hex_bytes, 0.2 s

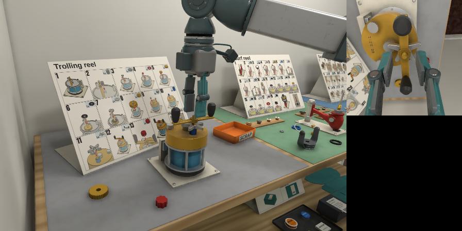R 55 157 525, 0 100 0, 49 0 -87, 34. Base. Camera 336, 1 32 95, 100 -3 0

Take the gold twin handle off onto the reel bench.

805800868800800800A62800800800
